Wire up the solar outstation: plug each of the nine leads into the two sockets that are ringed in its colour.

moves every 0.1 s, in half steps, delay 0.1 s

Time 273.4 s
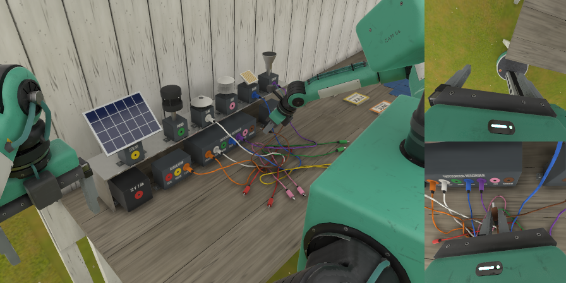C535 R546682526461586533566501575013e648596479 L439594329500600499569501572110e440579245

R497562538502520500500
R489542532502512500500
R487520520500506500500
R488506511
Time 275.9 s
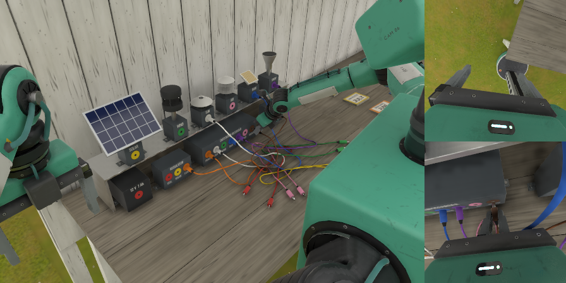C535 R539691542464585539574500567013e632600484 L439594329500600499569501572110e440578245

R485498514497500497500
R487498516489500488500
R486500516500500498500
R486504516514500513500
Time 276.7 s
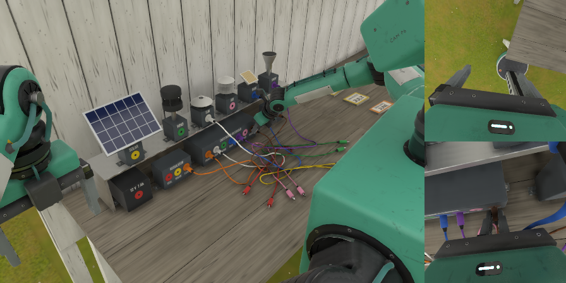C535 R537691544466586538574500567013e628599485 L439594329500600499569501572110e440578246

R501500498
hold
hold
hold
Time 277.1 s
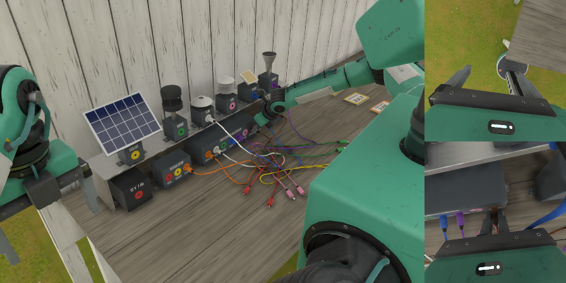C535 R537691544464584541574499567013e629600485 L439594329500600499569501572110e440578245

hold
R500498498501498504511
hold
R501498498500500502500
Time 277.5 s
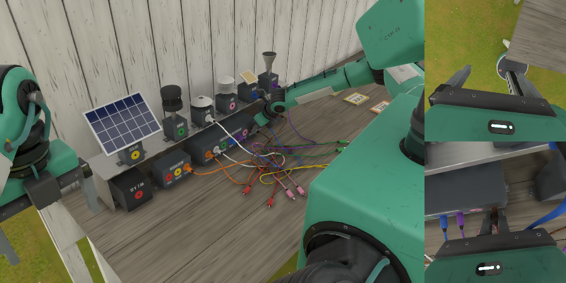C535 R537691544463584540574500567024e630600484 L439594329500600499569501572110e440578245

hold
R505494495
R514476482500496500500
R527454466500488500500
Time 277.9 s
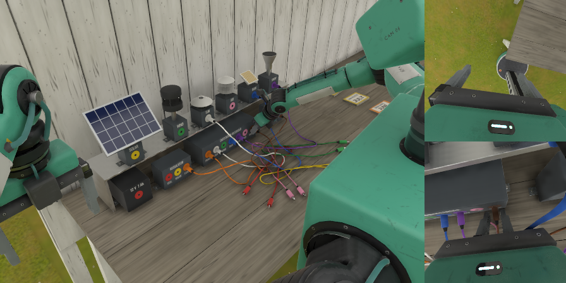C535 R538691543463584541574500567024e632599484 L439594329500600499569501572110e440578245

R531434451500470500500
R532426440500452500500
R527426435500438500500
R526434431498432499500
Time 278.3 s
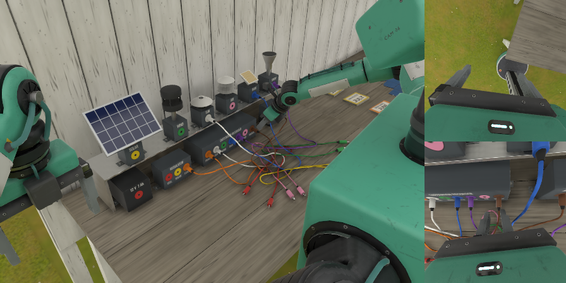C535 R544677533454584530555499584024e649594479 L439594329500600499569501572110e440578245

R524446426498428499500
R523456420498426499500
R524468417498426499500
R526478415498428500500
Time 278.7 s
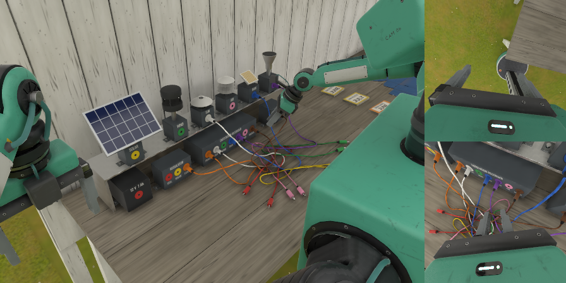C535 R549667517447585504506500600024e659594474 L439594329500600499569501572110e440578245

R528486414500428500500
R528488416500428498500e503496497 Le499500504
R527492419500428498500e497494503
R527494419500428498500
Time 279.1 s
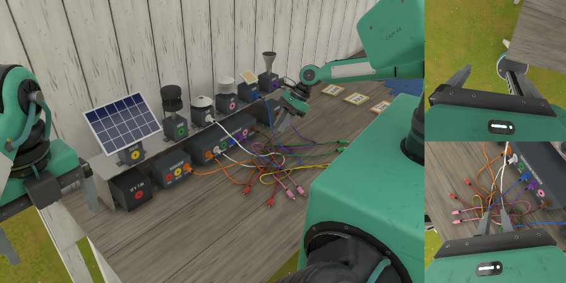C535 R554664500453585477456500590024e661594473 L439594329500600499569501572110e440578245

R531500418500428498500
R531502420500428498500
R531506420500428500500
R531512420500430500500
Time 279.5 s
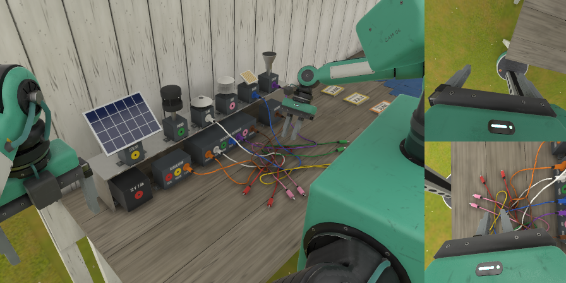C535 R560664484471586457417500556024e660595474 L439594329500600499569501572110e440578245

R531522420500430500500e475498515
R528532425500430500500e465498517 Le497506503
R520552439502434500500
R513566455502438500500
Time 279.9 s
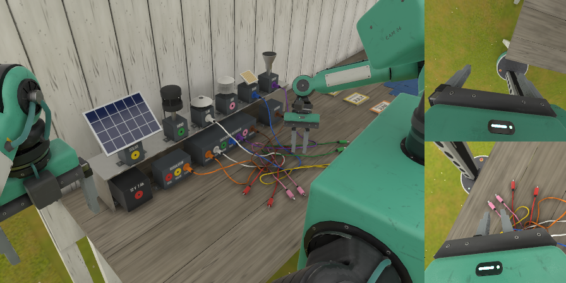C535 R566671468496586449400499508024e654595477 L439594329500600499569501572110e440579246

R509570471500448500500
R509568477500458500500
R508558482502472500500
R507544486502486500500e471510509
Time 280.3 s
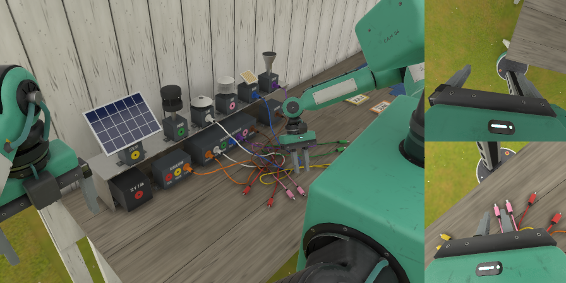C535 R568685462514586451404500472024e644599481 L439594329500600499569501572110e440579246

R504522493500494500500
hold
hold
hold
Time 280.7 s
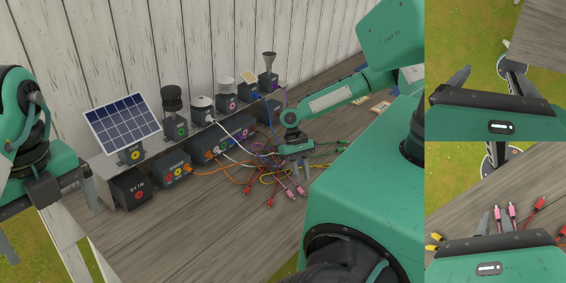C535 R568690460517586452405500468024e642600481 L439594329500600499569501572110e440579246

hold
R499522496
R497546497
R497552497
R500544498
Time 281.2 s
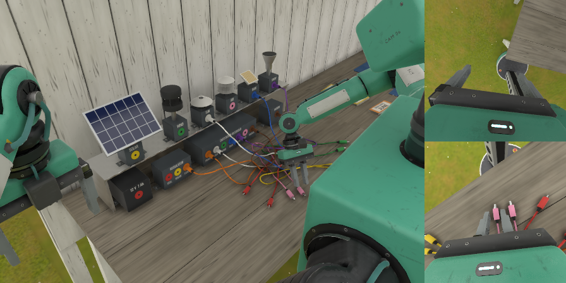C535 R568697460517586452405500468024e639603482 L439594329500600499569501572110e440579246

R501532498
R501520498
hold
hold
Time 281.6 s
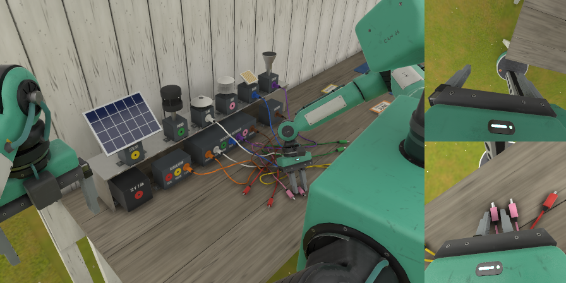C535 R568702460516586452405500468024e637605482 L439594329500600499569501572110e440579246

R502502500502500500476
hold
hold
hold
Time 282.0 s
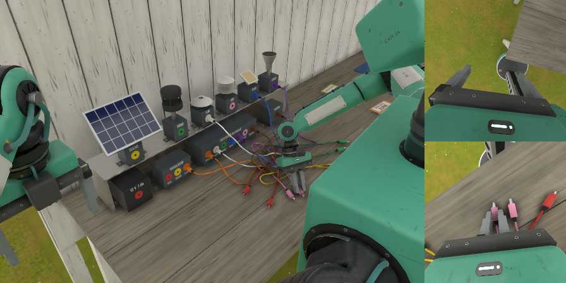C535 R567702460516587453405500468013e637605482 L439594329500600499569501572110e440579246

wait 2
R503472503500504500500e510482499
R500442506500512500500
R493422512500530500500
R487416516500548500500
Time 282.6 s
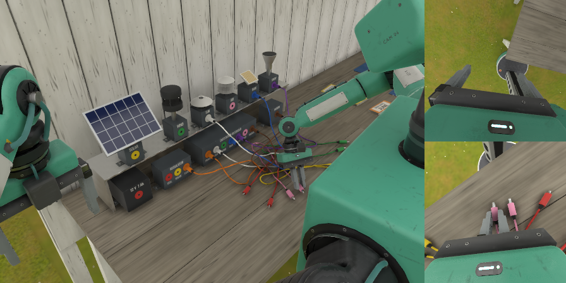C535 R567695461513587452403500474013e642601481 L439594329500600499569501572110e440579246

R483418523498560500500
R478422528498566500500
R474432537498568500500e543478483
R473442546500568500500
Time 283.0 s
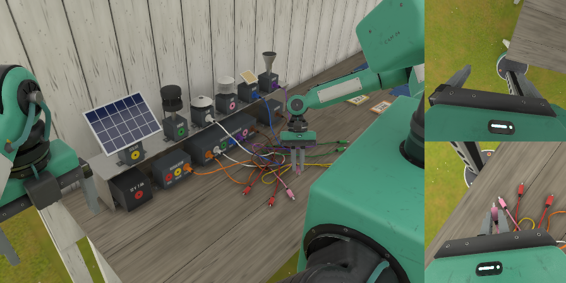C535 R563678467491586450402500518013e654596476 L439594329500600499569501572110e440579246

R470456553500568500500
R469466557500568500500
R468476562500568500500
R469484566500568500500
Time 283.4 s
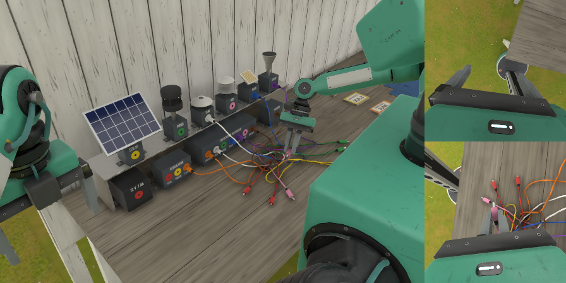C535 R556669478468586460423500563013e660595474 L439594329500600499569501572110e440579246

R471492565500568502500
R470496568500570502500
R470500568500570502500e493494506
R472506569500570500500e484494510
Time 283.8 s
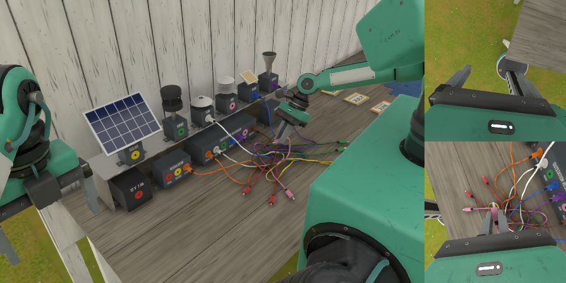C535 R550668493452585480463501593013e660595473 L439594329500600499569501572110e440579245

R474512569502568500500e480496511
R476520566502568500500e470500514
R475530564502570501500e461500518
R480542561500570502500e454500522
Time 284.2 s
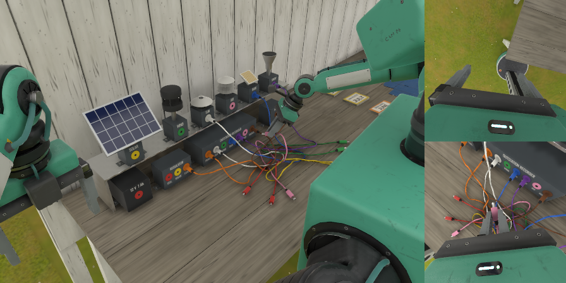C535 R544672508448585506512500599013e655594476 L439594329500600499569501572110e440579246

R485554553500566502500
R489562544502564500500
R491562537502558500500
R490556534500548500500
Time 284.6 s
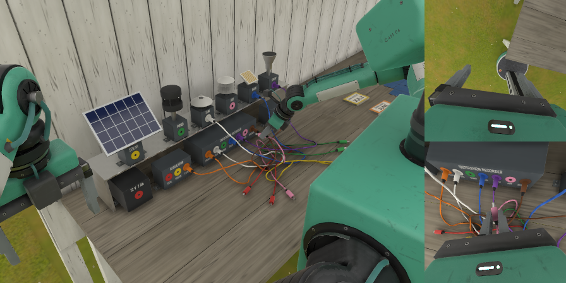C535 R540683519456585529556500583013e644597481 L439594329500600499569501572110e440579246

R488544532500534500500
R485532529502524500500
R487516520
R489504513500504500500
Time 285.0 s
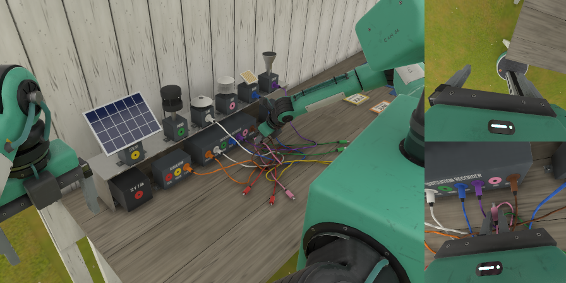C535 R537692526464585539573500568013e636601483 L439594329500600499569501572110e440579245

R494498508
R497498503
hold
hold
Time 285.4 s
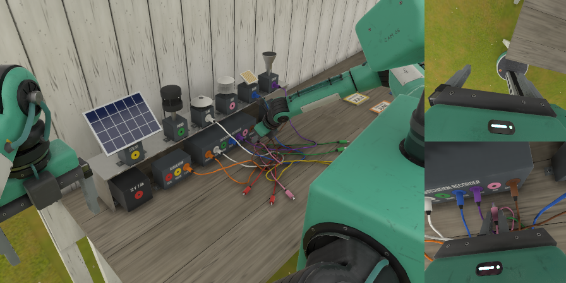C535 R536693527464585539574500567013e634601483 L439594329500600499569501572110e440579245

R502498500
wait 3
R496494517503500503500
R488490534e479496505
R484490533503500503500e473492507
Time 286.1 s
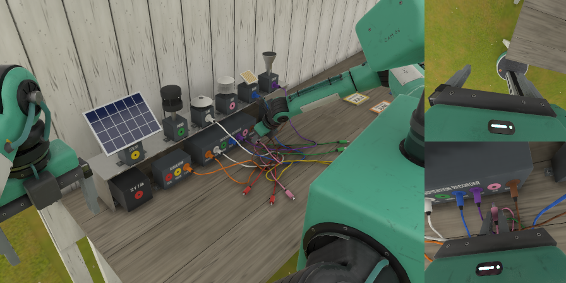C535 R535692530463584540574500567013e633601484 L439594329500600499569501572110e440579246

R483494523e474498504
R487496516
R491498513
R487500514505500503500
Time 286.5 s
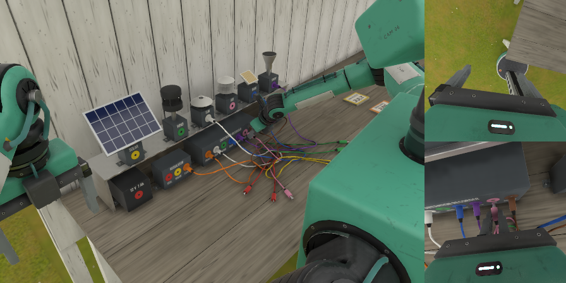C535 R532691535463584540574500567013e629601484 L439594329500600499569501572110e440578245

R484500517
R487500516497500497500
R489498515489500490500
R488500518500500500500
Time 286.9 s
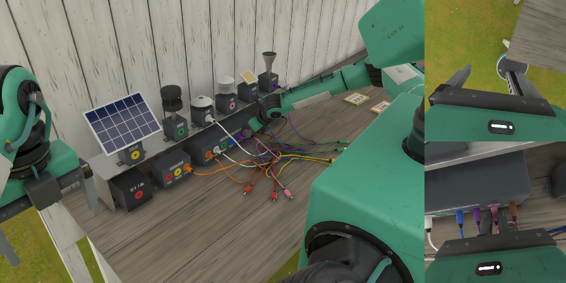C535 R530691537464585539574500568013e625601485 L439594328500600499569501572110e440578245

R486504518513502511500
R491502515508500508500e494500501
R495500512498500499500e482488503
R499500504500500500500
